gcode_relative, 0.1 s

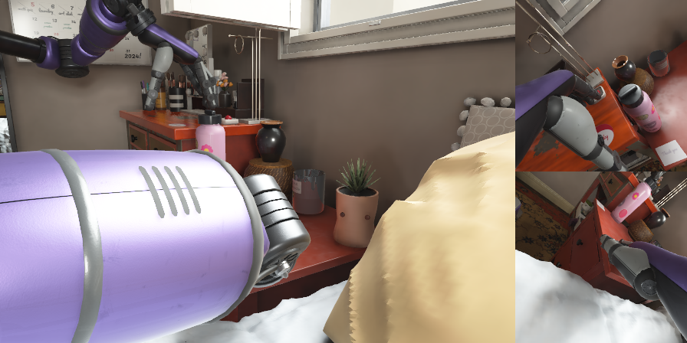R 663 -502 570, 19 11 -98, 37 91 18, 52, tips 97 182 130, 47 251 170, 8 268 179, -30 254 170, -69 215 149. L 771 134 925, 0 0 -100, -100 0 0, 168, tips 26 19 216, 37 -182 218, 7 -183 219, -22 -184 213, -49 -181 180. Camera 398 -986 981, 49 84 -23, 86 -50 0

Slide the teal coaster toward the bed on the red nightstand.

T1 G91 G1 X-0.1 Y-2.4 Z0.0 A0.0 B0.0 C0.0 S36.8
